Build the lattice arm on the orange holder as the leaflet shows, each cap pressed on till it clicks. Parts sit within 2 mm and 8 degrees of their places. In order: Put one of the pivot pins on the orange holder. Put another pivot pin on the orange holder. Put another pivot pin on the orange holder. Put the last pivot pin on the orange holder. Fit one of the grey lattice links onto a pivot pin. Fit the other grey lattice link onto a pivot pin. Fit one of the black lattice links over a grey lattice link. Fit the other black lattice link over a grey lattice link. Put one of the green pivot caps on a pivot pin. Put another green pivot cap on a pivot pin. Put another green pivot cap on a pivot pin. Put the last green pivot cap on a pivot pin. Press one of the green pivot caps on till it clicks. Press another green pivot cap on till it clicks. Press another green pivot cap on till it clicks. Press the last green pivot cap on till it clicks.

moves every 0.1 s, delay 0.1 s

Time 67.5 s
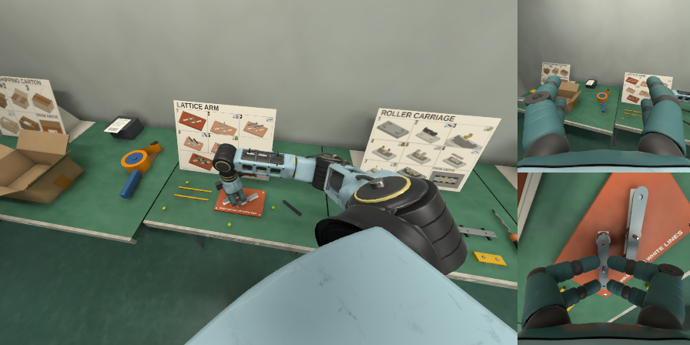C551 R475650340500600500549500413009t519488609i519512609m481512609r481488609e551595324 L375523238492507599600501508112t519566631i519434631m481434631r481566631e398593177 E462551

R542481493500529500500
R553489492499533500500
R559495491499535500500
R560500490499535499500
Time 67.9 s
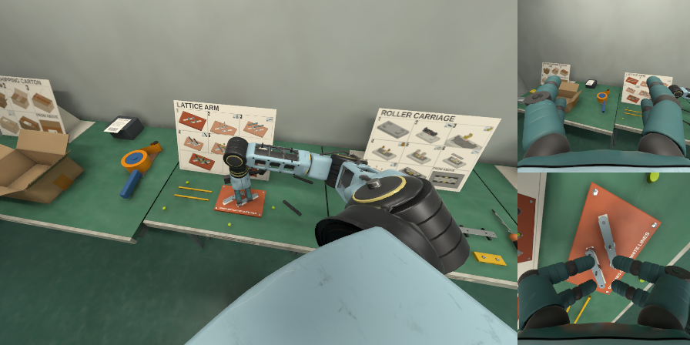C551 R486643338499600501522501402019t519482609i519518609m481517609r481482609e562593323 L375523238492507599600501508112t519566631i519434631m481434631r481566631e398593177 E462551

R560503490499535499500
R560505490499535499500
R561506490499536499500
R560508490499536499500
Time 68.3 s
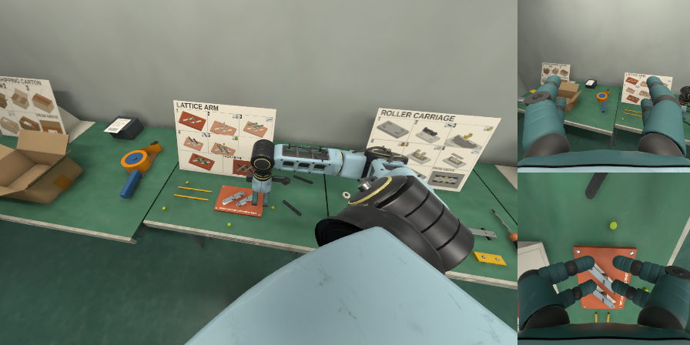C551 R505643335499600501482500402020t519482609i519518609m481517609r481482609e580584319 L375523238492507599600501508112t519566631i519434631m481434631r481566631e398593177 E462551

R559509490499535500500
R553512491499532500500
R545514492499528500500
R532516494499521500500
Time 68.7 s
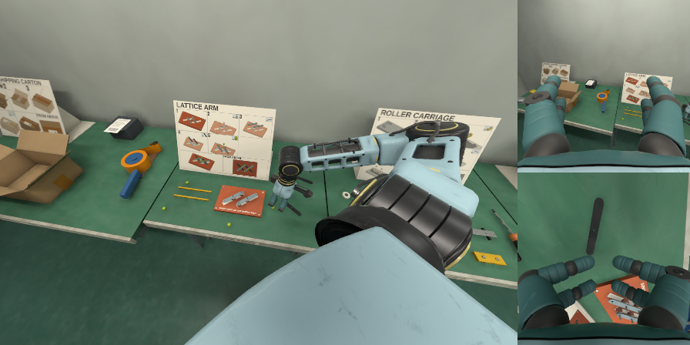C551 R524647332500600501445500417020t519482609i519518609m481518609r481482609e593561317 L375523238492507599600501508112t519566631i519434631m481434631r481566631e398593177 E462551

R521516496500515500500
R511513497
R505508499500504500500
hold
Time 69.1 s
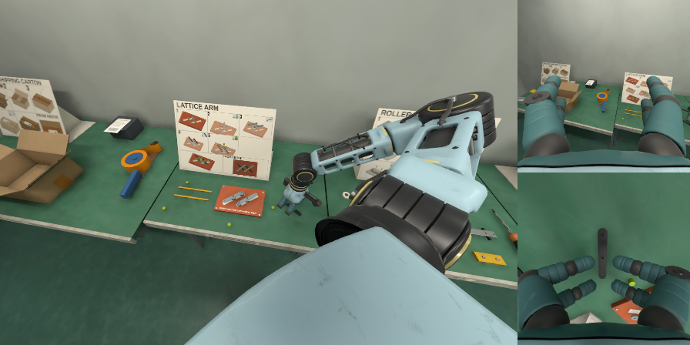C551 R533652330500600500429500430020t519482609i519518609m481517609r481482609e593551317 L375523238492507599600501508112t519566631i519434631m481434631r481566631e398593177 E462551

hold
hold
hold
R501506499t500497500i500502500m500503500r500498500
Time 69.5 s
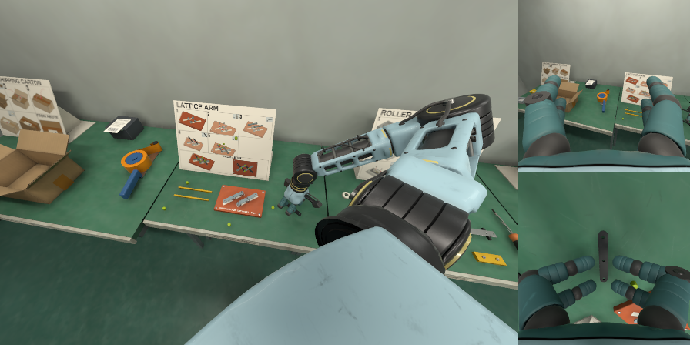C551 R533653330500600500428500431020t519482609i519518609m481517609r481482609e593552317 L375523238492507599600501508112t519566631i519434631m481434631r481566631e398593177 E462551

R501513499
R501519500t500498500i500502500r500498500
R501520500
R501515500
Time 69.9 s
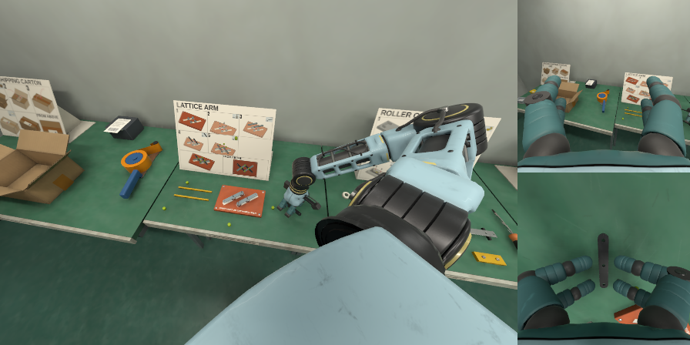C551 R533657330500600500428500430024t519480609i519520609m481520609r481480609e593556317 L375523238492507599600501508112t519566631i519434631m481434631r481566631e398593177 E462551

R501509499
hold
R500501499
hold
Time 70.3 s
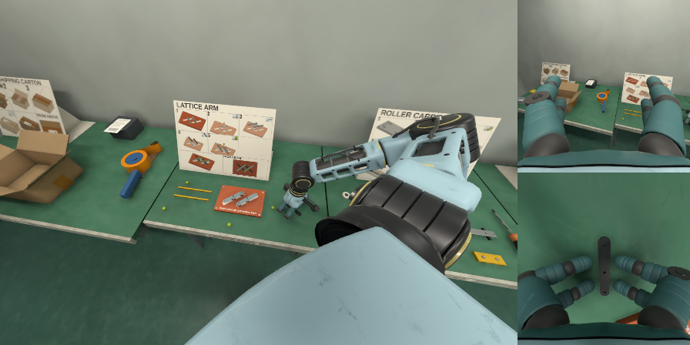C551 R533660330500600500428500430024t519480609i519520609m481520609r481480609e594560316 L375523238492507599600501508112t519566631i519434631m481434631r481566631e398593177 E462551

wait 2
Rt500505500i500495500m500495500r500505500
hold
Rt500505500m500495500r500505500
Rt500505500i500495500m500495500r500505500
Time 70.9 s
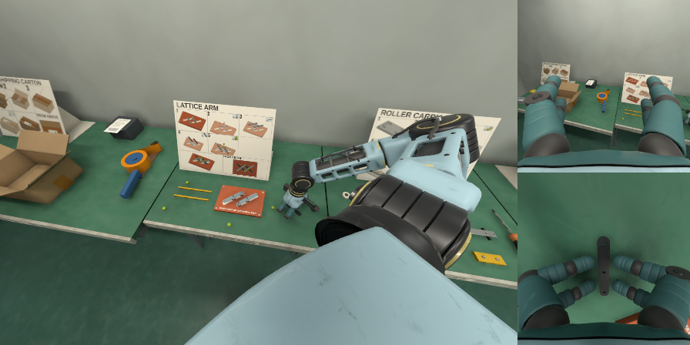C551 R533660330500600500428500430018t519483609i519517609m481518609r481483609e594560316 L375523238492507599600501508112t519566631i519434631m481434631r481566631e398593177 E462551

Rt500505500i500495500m500495500r500505500
Rt500505500i500495500m500495500r500505500
Rt500505500i500495500m500495500r500505500
Rt500501500i500499500m500495500r500505500
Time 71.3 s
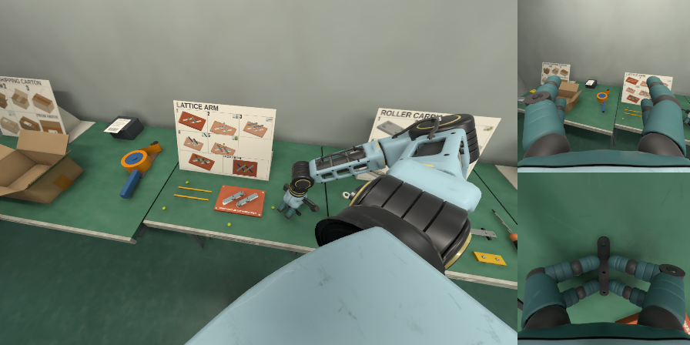C551 R533660330500600500428500430007t519489609i519512609m481512609r481488609e594560316 L375523238492507599600501508112t519566631i519434631m481434631r481566631e398593177 E462551

Rt500500499i500499499m500499499r500501499
Rt500503498i500496497m500496497r500504497
R501498499t500503498i500495497m500495496
R500491499
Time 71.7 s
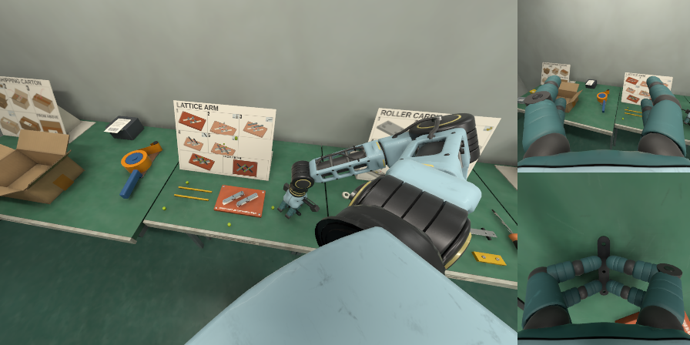C551 R533660330500600500428500430004t519490609i519510609m481510609r481490609e594560316 L375523238492507599600501508112t519566631i519434631m481434631r481566631e398593177 E462551

R494484500
R483478502500501500500
R469477505500502500500
R456478507m500496497e489552498
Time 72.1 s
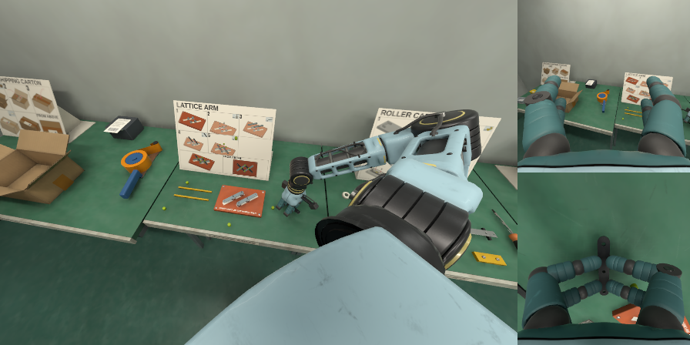C551 R530655331500600500428500431004t519490609i519510609m481510609r481490609e593558316 L375523238492507599600501508112t519566631i519434631m481434631r481566631e398593177 E462551

R446479509500502500500e477568499
R439480509500502500500
R435481508500503500500
R435481508
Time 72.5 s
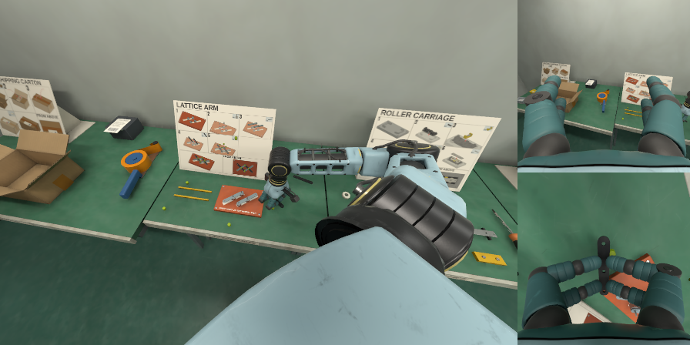C551 R513648334500600500426500433004t519490609i519510609m481510609r481490609e588577316 L375523238492507599600501508112t519566631i519434631m481434631r481566631e398593177 E462551

R440485507501503500500
R447492505
R461502503
R476511502501501500500
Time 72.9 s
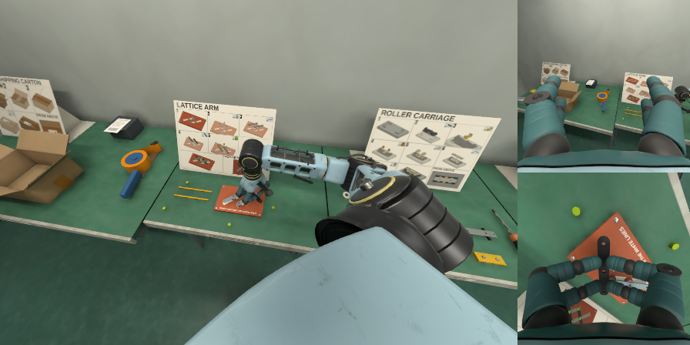C551 R493644337500600500424500435004t519490609i519510609m481510609r481490609e570593319 L375523238492507599600501508112t519566631i519434631m481434631r481566631e398593177 E462551

R490514501
R497512500
R500507500
hold
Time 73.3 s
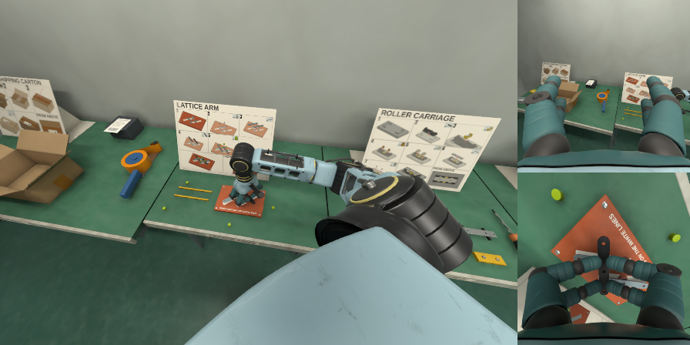C551 R489648337501600500424501435004t519490609i519510609m481510609r481490609e563597319 L375523238492507599600501508112t519566631i519434631m481434631r481566631e398593177 E462551

R501501500500500501500
hold
hold
hold
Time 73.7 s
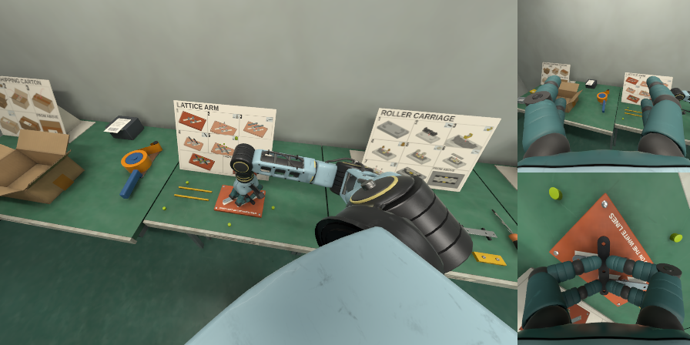C551 R489649337500600500424500436004t519490609i519510609m481510609r481490609e563597319 L375523238492507599600501508112t519566631i519434631m481434631r481566631e398593177 E462551

R502501500
R502503500
R502505500
R501507499
R501508499
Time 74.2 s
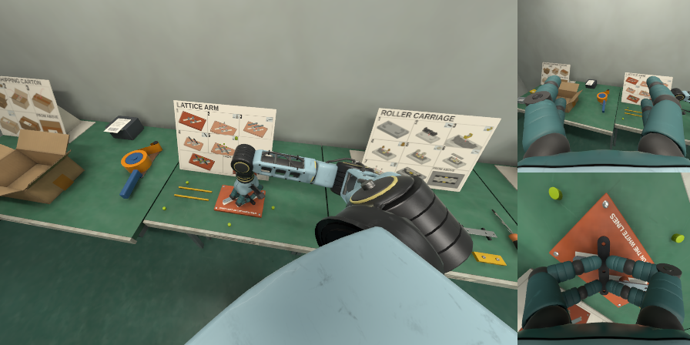C551 R489649337500600500424500436004t519490609i519510609m481510609r481490609e564597319 L375523238492507599600501508112t519566631i519434631m481434631r481566631e398593177 E462551

R501508499
R501507500
R501505500
hold
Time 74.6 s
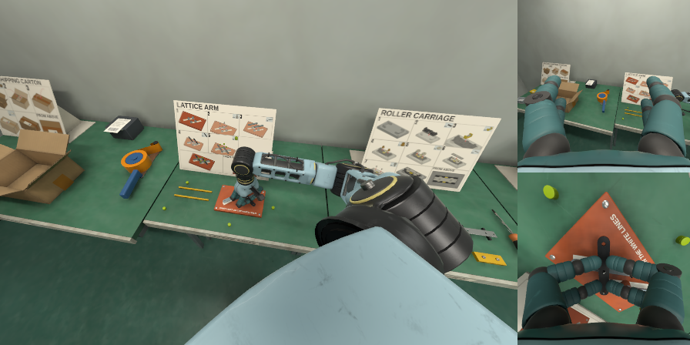C551 R489652337500600500424500436004t519490609i519510609m481510609r481490609e563597319 L375523238492507599600501508112t519566631i519434631m481434631r481566631e398593177 E462551

hold
hold
Ri500496497m500497498r500503498
R501498499t500501499i500499499m500499499r500501499
R501492499t500499500i500501500m500501500r500499500
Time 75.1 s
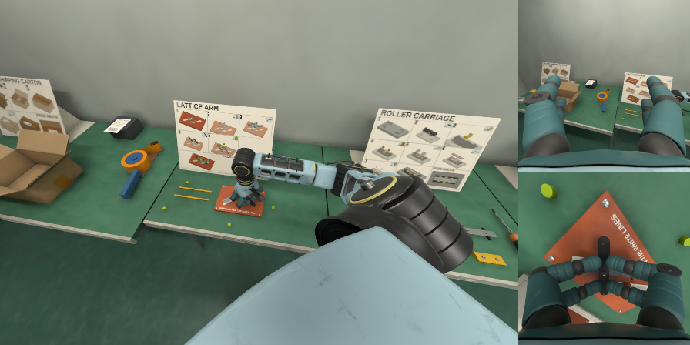C551 R489653337500600500424500436004t519490609i519510609m481510609r481490609e563598318 L375523238492507599600501508112t519566631i519434631m481434631r481566631e398593177 E462551

R503485500t500496500i500504500m500504500r500496500
R509478504500498500500t500494500i500506500m500506500r500494500
R519475508500496500500t500493500i500507500m500507500r500493500
R533477515500493500500
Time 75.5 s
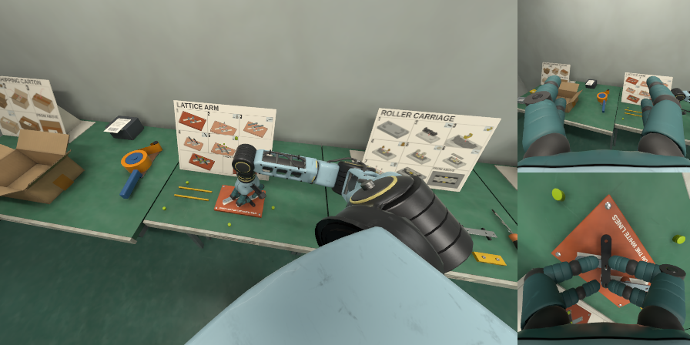C551 R491648338500600500424500435012t519486609i519514609m481514609r481486609e565596319 L375523238492507599600501508112t519566631i519434631m481434631r481566631e398593177 E462551

R546483521500492500500
R556489525500490500500i500501500
R561494527500490500500
R562497528500489500500
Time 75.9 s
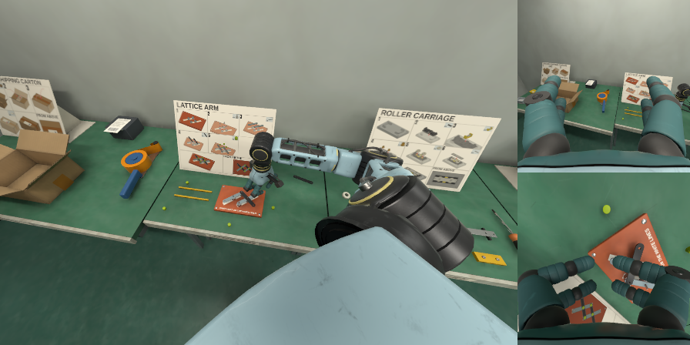C551 R505643344499600500431500428020t519482609i519518609m481518609r481482609e576587320 L375523238492507599600501508112t519566631i519434631m481434631r481566631e398593177 E462551

R563499529500490499500
R562501529500490499500
R562503528500490499500
R562505528500490500500
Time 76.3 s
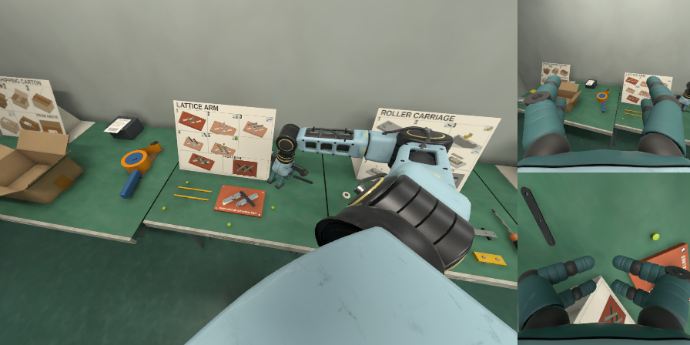C551 R525643353500600500440500420020t519482609i519518609m481518609r481482609e589570318 L375523238492507599600501508112t519566631i519434631m481434631r481566631e398593177 E462551

R560508527500490500500
R553512524500491500500
R544517520501492500500
R530520513501494499500
